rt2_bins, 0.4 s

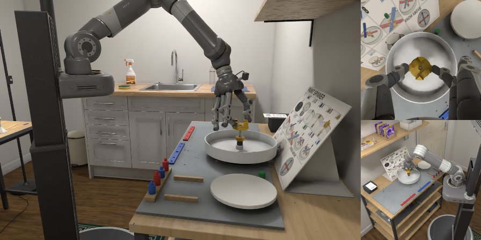R 588 -338 159, 14 -41 -90, -97 -23 -5, 54, tips 0 -42 176, 30 102 174, 0 36 178, -30 95 176. Base. Camera 33 -1181 416, 34 91 -25, 93 -36 -2

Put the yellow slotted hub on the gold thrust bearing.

0 128 128 109 128 128 128 188 128 128 128 128 128 128 128 128 128 128 128 128 128 128 128
